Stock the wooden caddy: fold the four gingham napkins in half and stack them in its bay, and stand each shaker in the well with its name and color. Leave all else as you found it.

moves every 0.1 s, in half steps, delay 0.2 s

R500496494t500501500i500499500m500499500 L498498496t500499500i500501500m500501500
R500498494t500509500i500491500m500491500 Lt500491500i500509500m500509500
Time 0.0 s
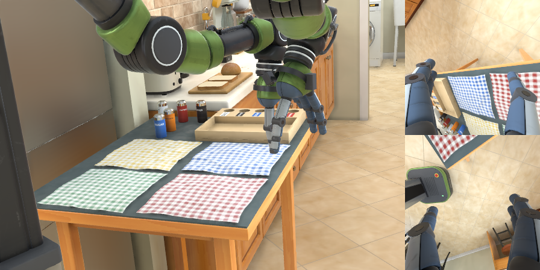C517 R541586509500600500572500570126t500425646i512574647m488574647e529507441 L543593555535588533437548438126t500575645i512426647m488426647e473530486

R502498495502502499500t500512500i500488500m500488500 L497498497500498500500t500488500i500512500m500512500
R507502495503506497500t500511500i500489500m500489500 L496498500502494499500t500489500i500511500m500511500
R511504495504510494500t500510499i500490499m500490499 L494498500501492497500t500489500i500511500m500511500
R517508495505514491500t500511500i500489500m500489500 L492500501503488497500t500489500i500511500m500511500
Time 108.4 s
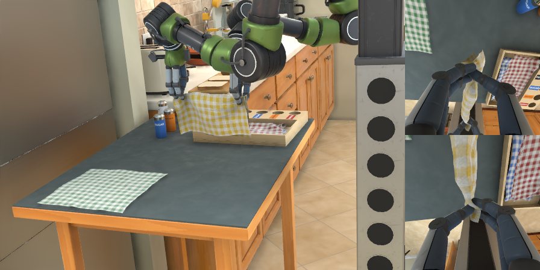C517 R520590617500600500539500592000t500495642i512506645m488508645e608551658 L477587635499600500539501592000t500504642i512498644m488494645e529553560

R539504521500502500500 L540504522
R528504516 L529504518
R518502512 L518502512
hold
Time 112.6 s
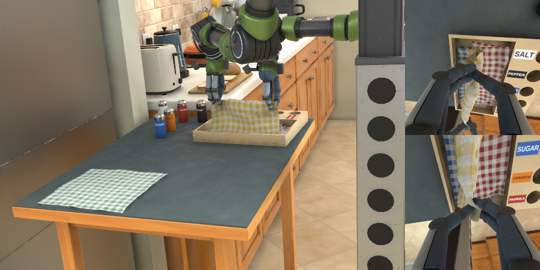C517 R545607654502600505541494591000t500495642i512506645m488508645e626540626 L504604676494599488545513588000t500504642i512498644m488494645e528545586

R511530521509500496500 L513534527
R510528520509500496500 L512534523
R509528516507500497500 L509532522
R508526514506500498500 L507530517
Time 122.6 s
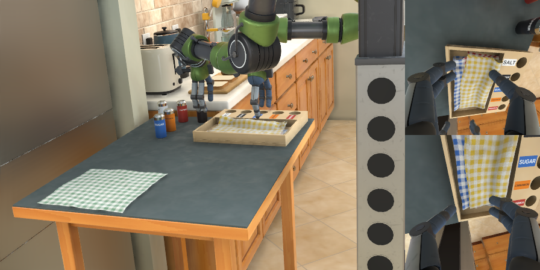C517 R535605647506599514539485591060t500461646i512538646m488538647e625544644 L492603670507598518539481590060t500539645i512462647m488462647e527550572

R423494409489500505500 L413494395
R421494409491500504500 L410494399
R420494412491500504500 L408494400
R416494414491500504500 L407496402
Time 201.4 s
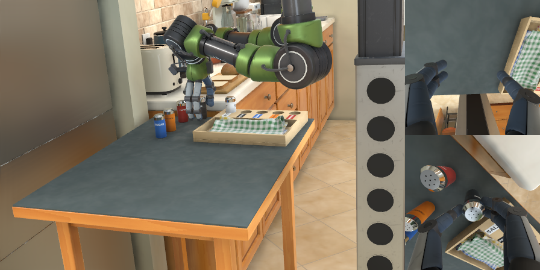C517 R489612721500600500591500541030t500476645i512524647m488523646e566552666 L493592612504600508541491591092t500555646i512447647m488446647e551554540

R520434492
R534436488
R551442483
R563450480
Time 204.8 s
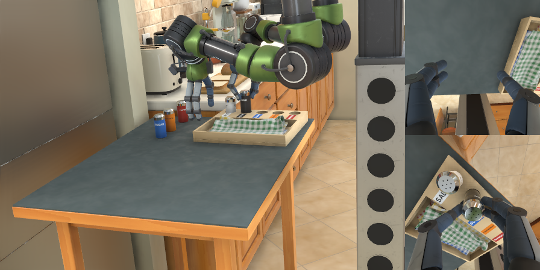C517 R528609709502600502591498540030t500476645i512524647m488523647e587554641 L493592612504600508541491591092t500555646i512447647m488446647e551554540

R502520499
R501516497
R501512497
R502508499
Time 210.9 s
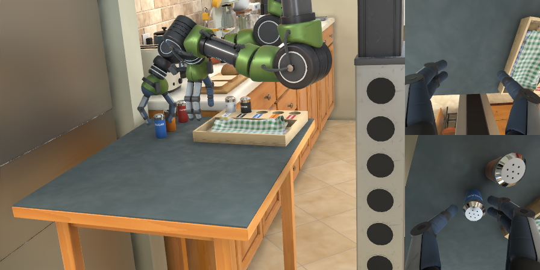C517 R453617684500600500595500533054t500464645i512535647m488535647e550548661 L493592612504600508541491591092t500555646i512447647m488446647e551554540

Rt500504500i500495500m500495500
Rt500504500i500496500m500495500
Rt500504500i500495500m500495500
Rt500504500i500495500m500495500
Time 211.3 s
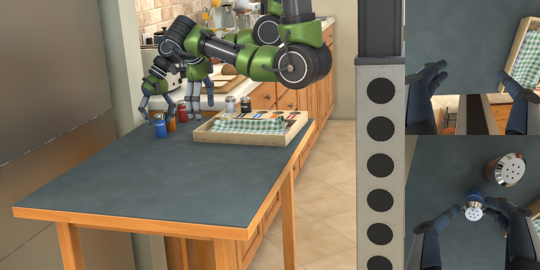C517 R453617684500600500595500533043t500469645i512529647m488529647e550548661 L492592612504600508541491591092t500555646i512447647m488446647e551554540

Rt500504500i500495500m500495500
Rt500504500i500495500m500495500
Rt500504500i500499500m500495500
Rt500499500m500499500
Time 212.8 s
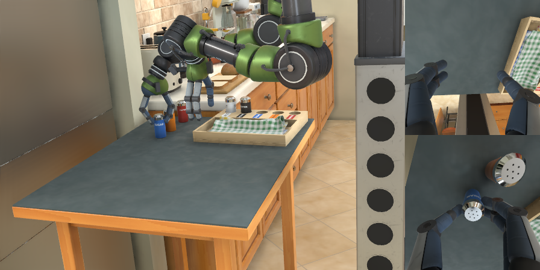C517 R453617684500600500595500533030t500476645i512524647m488522647e550548661 L492592612504600508541491591092t500555646i512447647m488446647e551554540

R504466500
R506454500
R508444499t500509498m500492498
R513444499t500510497i500490497m500491497
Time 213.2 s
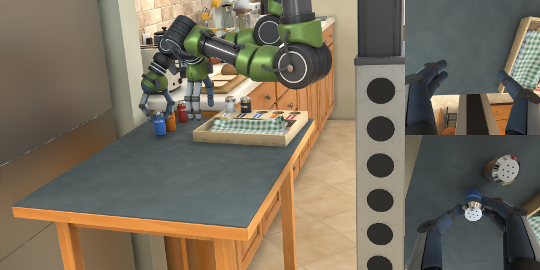C517 R453612684500600500595500533030t500476645i512524647m488522647e551549661 L492592612504600508541491591092t500555646i512447647m488446647e551554540

R522448500t500512497m500490497
R538456502500498500500i500489497
R556460505
R580466510500496500500
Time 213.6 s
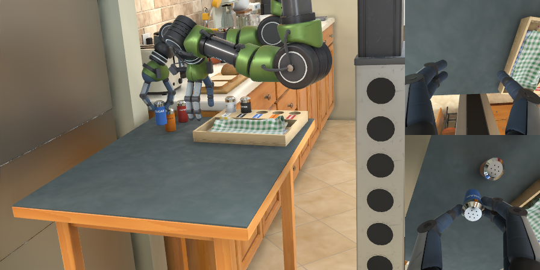C517 R456604684500600500594500533030t500476645i512523646m488522646e554550660 L492592612504600508541491591092t500555646i512447647m488446647e551554540

R596468512
R608474514500496500500
R612478514
R610486515
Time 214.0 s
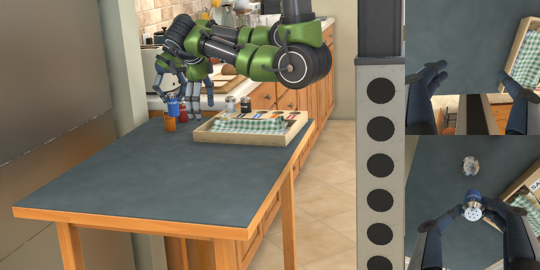C517 R470598686500600500594500535030t500476645i512523646m488522646e565553657 L493592612504600508541491591092t500555646i512447647m488446647e551554540

R606490510499498498500
R601494508499496498500
R598494507
R598496507500496500500
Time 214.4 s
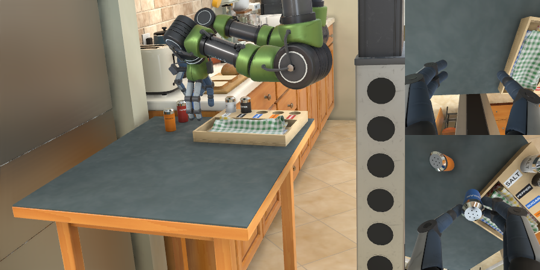C517 R488596688500600500593500536030t500476645i512523646m488522646e578555652 L493592612504600508541491591092t500555646i512447647m488446647e551554540

R598496507502496499500
R597496505
R598498507501496497500
R596498507499496498500
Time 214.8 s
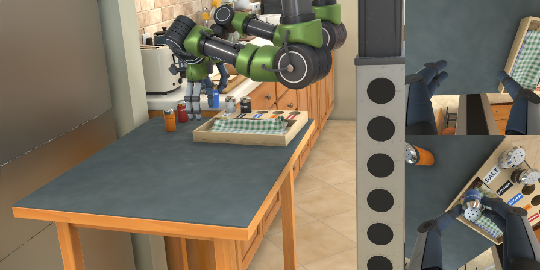C517 R504596689499600500592500538030t500476645i512523646m488522646e589554644 L493592612504600508541491591092t500555646i512447647m488446647e551554540

R594498513499496498500
R594498517500496500500
R594500522500496500500
R592504524500494500500
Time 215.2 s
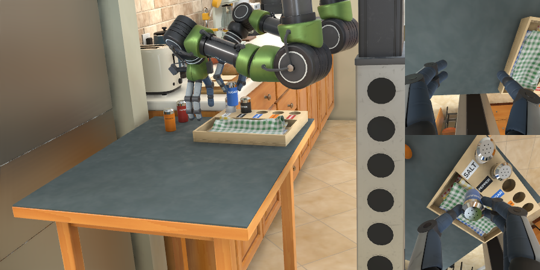C517 R520596691500600500592500540030t500476645i512523646m488522646e595553636 L493592612504600508541491591092t500555646i512447647m488446647e551554540

R588506528
R576510536501494497500
R564514538
R546520537501496497500
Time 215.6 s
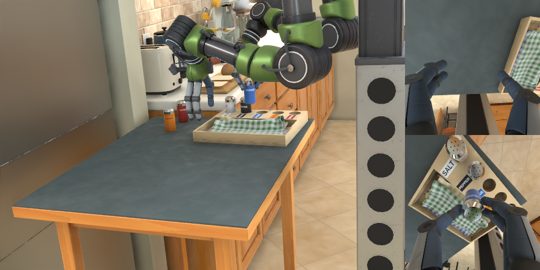C517 R535597696499600500590501543030t500476645i512523646m488522646e593552629 L493592612504600508541491591092t500555646i512447647m488446647e551554540

R533526532500496500500
R521530524
R511530515
R505524507
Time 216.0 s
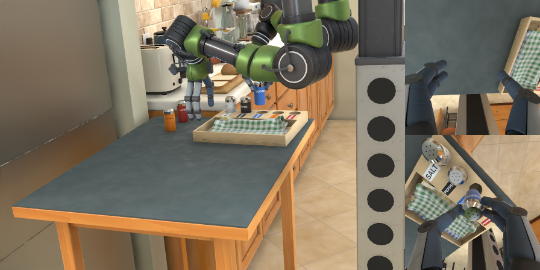C517 R541601702500600500589501545030t500476645i512523646m488522646e590552630 L493592612504600508541491591092t500555646i512447647m488446647e551554540

R503518501
hold
R502504499
hold
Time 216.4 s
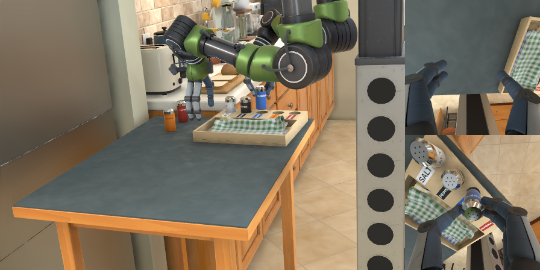C517 R542605703500600500589500545030t500476645i512523646m488522646e589552631 L493592612504600508541491591092t500555646i512447647m488446647e551554540

hold
hold
R502502499501500497500
R501506497
R501514497
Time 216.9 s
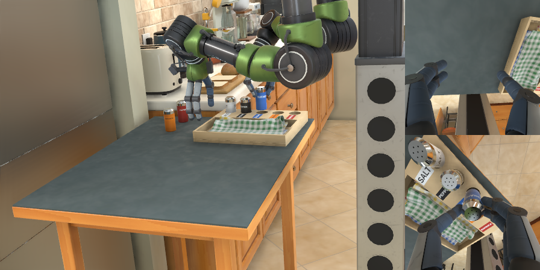C517 R542605703500600500589500545030t500476645i512523646m488522646e589553631 L493592612504600508541491591092t500555646i512447647m488446647e551554540

R501518497502500499500
R502522499
R502524499
R502522499
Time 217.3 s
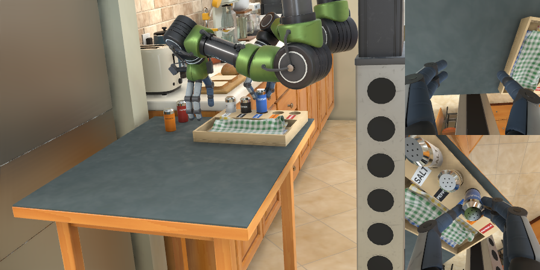C517 R542608703501600501589499545030t500476645i512523646m488522646e590552631 L493592612504600508541491591092t500555646i512447647m488446647e551554540

R502522499
R502518499
R502516499
R502512499
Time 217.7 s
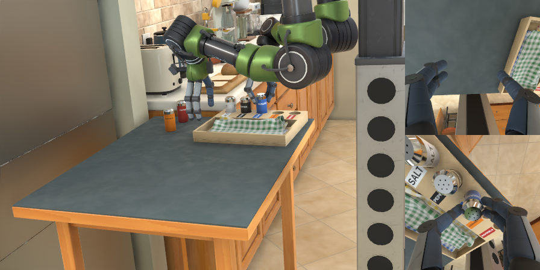C517 R542612703501600501589499545030t500476645i512523646m488522646e590552631 L493592612504600508541491591092t500555646i512447647m488446647e551554540

R502508499
hold
hold
R501500497
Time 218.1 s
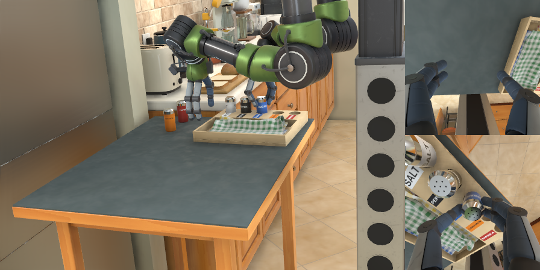C517 R542614703501600501589499545030t500476645i512523646m488522646e589552631 L493592612504600508541491591092t500555646i512447647m488446647e551554540

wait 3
Rt500509497i500492498m500493498
Rt500503499i500497499m500497499
Rt500499500i500501500m500501500
Rt500498500i500502500m500502500
Rt500497500i500503500m500503500
Rt500496500i500504500m500504500
Rt500490500i500510500m500511500
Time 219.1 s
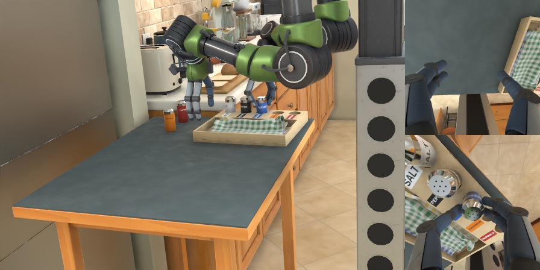C517 R542614703501600501589499545034t500473645i512526647m488524647e590552631 L493592612504600508541491591092t500555646i512447647m488446647e551554540

Rt500492500
hold
Ri500503500
hold
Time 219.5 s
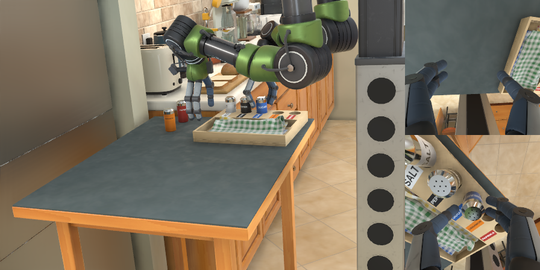C517 R542614703501600501589499545051t500465645i512533647m488533647e590552631 L493592612504600508541491591092t500555646i512447647m488446647e551554540

hold
R502494499
R502488499
R502476499
R502466499
R499456498
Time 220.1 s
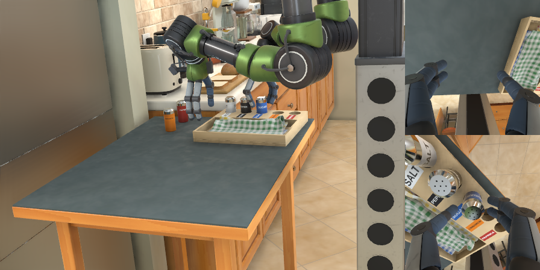C517 R542613703501600501589499545053t500464645i512535647m488535647e590552631 L493592612504600508541491591092t500555646i512447647m488446647e551554540

R495450498
R475448497498502501500
R455450495499504503500
R434462493
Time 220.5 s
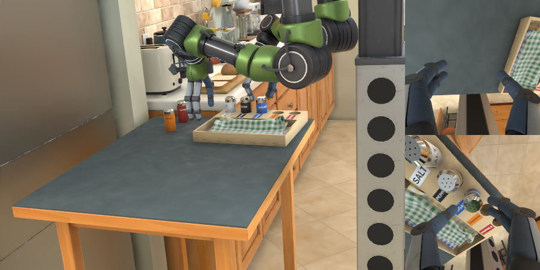C517 R541607703501600501589499545053t500464645i512535647m488535647e590552631 L493592612504600508541491591092t500555646i512447647m488446647e551554540

R422476494499504503500
R413486493
R406492494498504501500
R400494494
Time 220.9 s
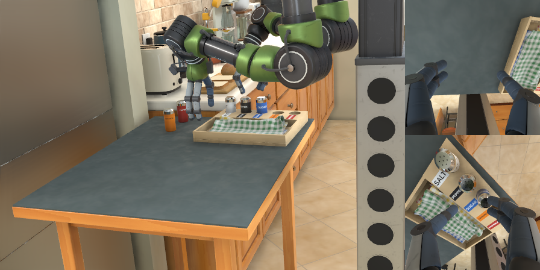C517 R530600702500600500590500543053t500464645i512535647m488535647e590553637 L493592612504600508541491591092t500555646i512447647m488446647e551554540

R398494495
R396496496501502502500
R396496496501502502500
R396498496
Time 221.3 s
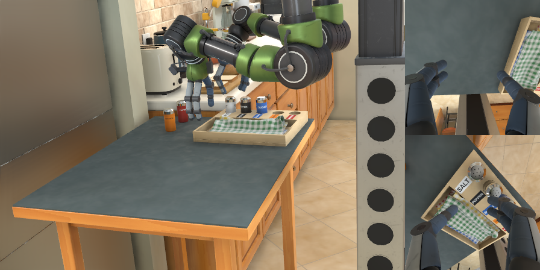C517 R513599701501600500591499542053t500464645i512535647m488535647e585555646 L493592612504600508541491591092t500555646i512447647m488446647e551554540

R396500496
R396502496
R396504496
R394506496
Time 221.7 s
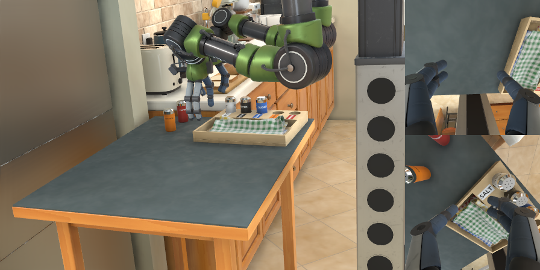C517 R498599701501600500591499541053t500464645i512535647m488535647e579555653 L492592612504600508541491591092t500555646i512447647m488446647e551554540

R394510496
R397512498
R403518497
R410526498
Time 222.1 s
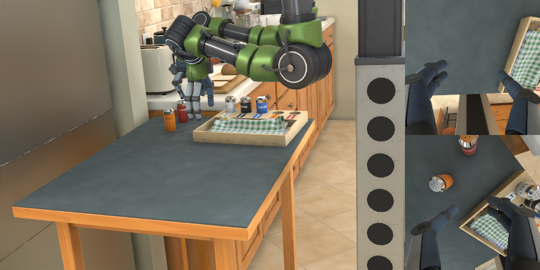C517 R477601701501600500591499541053t500464645i512535647m488535647e564552661 L493592612504600508541491591092t500555646i512447647m488446647e551554540

R421538498
R445546499
R469552498
R490550498
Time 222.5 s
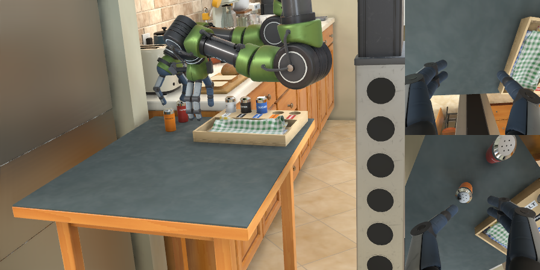C517 R462606701501600500591499541053t500464645i512535647m488535647e553549666 L492592612504600508541491591092t500555646i512447647m488446647e551554540

R497542499
R502532499
R502522499
hold
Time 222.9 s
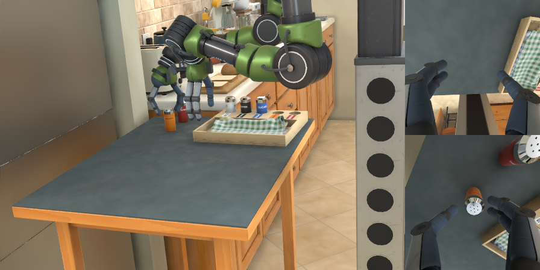C517 R460614701500600500591500541053t500464645i512535647m488535647e551548667 L493592612504600508541491591092t500555646i512447647m488446647e551554540

R502504499
hold
hold
hold
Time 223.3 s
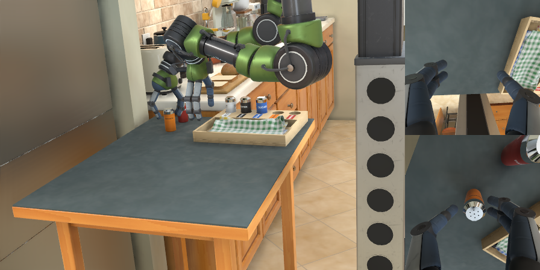C517 R460617701500600500591500541053t500464645i512535647m488535647e551548667 L492592612504600508541491591092t500555646i512447647m488446647e551554540

Rt500504500i500496500m500496500
Ri500495500m500495500
Rt500505500i500495500m500495500
Rt500504500i500495500m500495500
Rt500504500i500495500m500495500
Rt500504500i500495500m500495500
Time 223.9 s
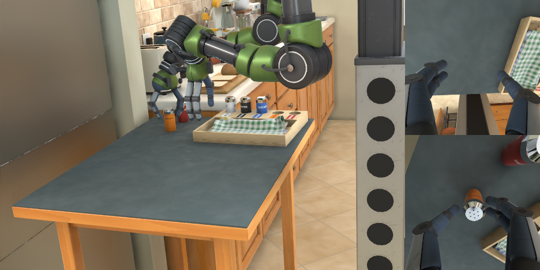C517 R460617701500600500591500541044t500469645i512530647m488530647e551548667 L493592612504600508541491591092t500555646i512447647m488446647e551554540

Rt500504500i500495500m500495500
Rt500504500i500495500m500495500
Rt500504500i500495500m500495500
Rt500504500i500498500m500495500
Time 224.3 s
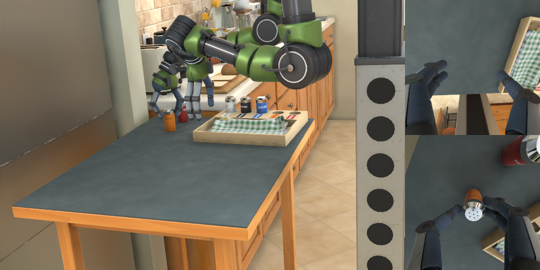C517 R460617701500600500591500541035t500473645i512526647m488525647e551548667 L493592612504600508541491591092t500555646i512447647m488446647e551554540

Rt500502499i500498499m500498499
Rt500507498i500494498m500495498
Rt500511496i500490497m500492497
Rt500513496i500490497m500490497
Ri500490497
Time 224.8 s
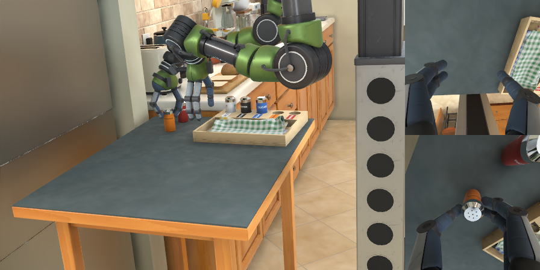C517 R460617701500600500591500541031t500475645i512523646m488522646e551548667 L492592612504600508541491591092t500555646i512447647m488446647e551554540

Ri500489497
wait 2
R502494499
R502490499
R502480499
R504470498
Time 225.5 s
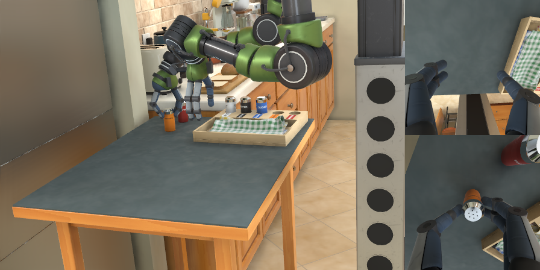C517 R460616701500600500591500541030t500476645i512523646m488522646e551548667 L492592612504600508541491591092t500555646i512447647m488446647e551554540

R506458498
R507450497
R510446498
R514448498
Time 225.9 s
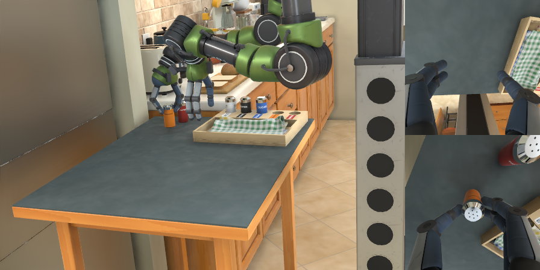C517 R460611701500600500591500541030t500476645i512523646m488522646e552548666 L492592612504600508541491591092t500555646i512447647m488446647e551554540

R528454499
R542458497
R565464499
R584466498
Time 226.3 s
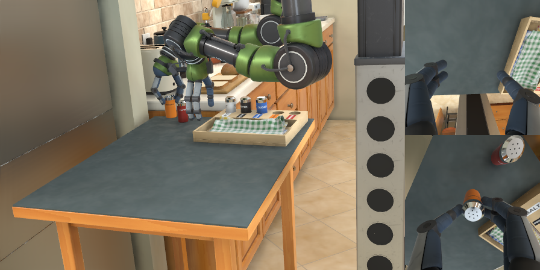C517 R463604701500600500591500541030t500476645i512523646m488522646e554549665 L492592612504600508541491591092t500555646i512447647m488446647e551554540

R601472497
R611474497
R616476497
R613478496
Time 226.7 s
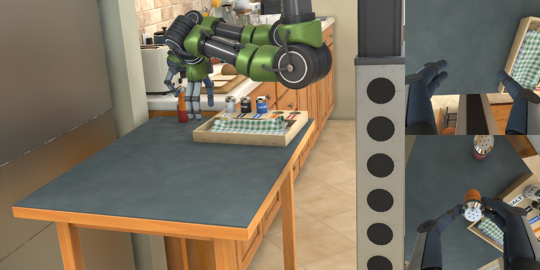C517 R479598700499600500591500541030t500476645i512523646m488522646e567553660 L493592612504600508541491591092t500555646i512447647m488446647e551554540

R607480496499502498500
R602480496
R598480496
R598480496
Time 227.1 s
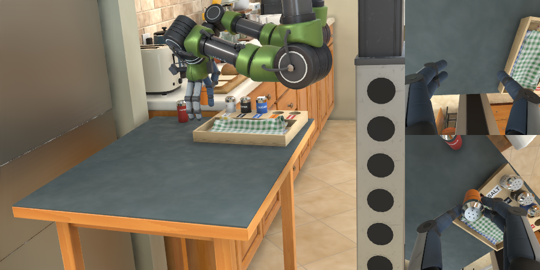C517 R497595700500600500592500540030t500476645i512523646m488522646e579555652 L493592612504600508541491591092t500555646i512447647m488446647e551554540

R598480496
R598482496
R598484496500502500500
R595486495
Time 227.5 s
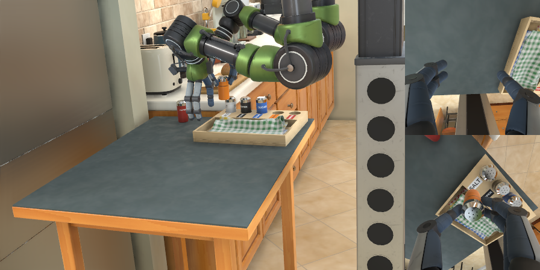C517 R514591700500600500592500540030t500476645i512523646m488522646e587554644 L493592612504600508541491591092t500555646i512447647m488446647e551554540

R595490495
R595492493
R596496492501502497500
R600500491501504497500
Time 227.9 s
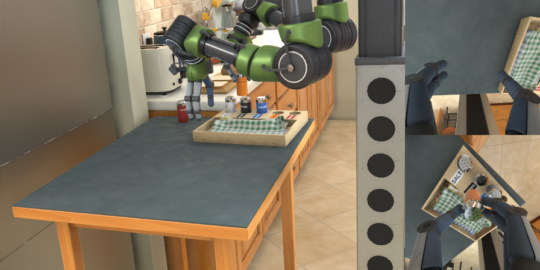C517 R527590699499600500592501539030t500476645i512523646m488522646e591553637 L493592612504600508541491591092t500555646i512447647m488446647e551554540

R598504490
R591506490499504498500
R578514494
R563522495
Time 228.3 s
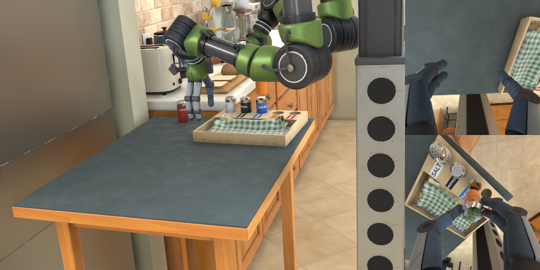C517 R546590697500600500593500537030t500476645i512523646m488522646e591551624 L493592612504600508541491591092t500555646i512447647m488446647e551554540

R544538497500498500500
R530548498500496500500
R517552499500494500500
R508546499
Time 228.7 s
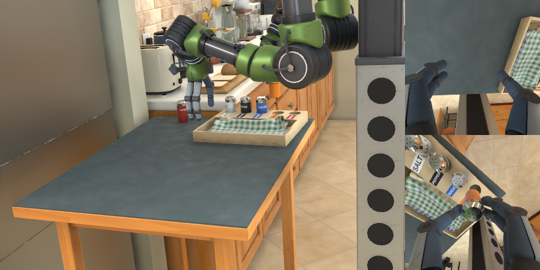C517 R554596697499600500593501538030t500476645i512523646m488522646e588550620 L493592612504600508541491591092t500555646i512447647m488446647e551554540

R504538498502496499500
R502530499
R502522499
R502514499
